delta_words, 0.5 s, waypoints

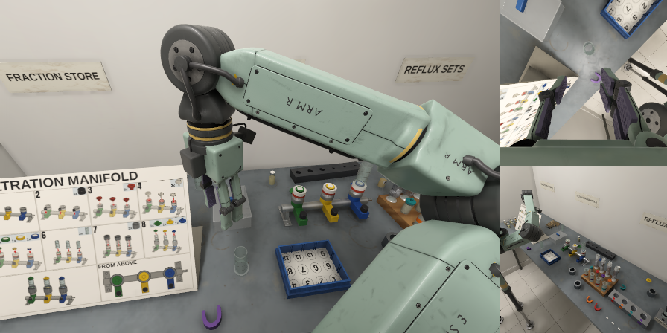R -56 267 261, 0 100 0, 71 0 -71, 53. Base. Camera 1354, 0 55 83, 100 0 0

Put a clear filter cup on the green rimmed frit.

R right 34 down 135 away 9 ccw 1 B500500500
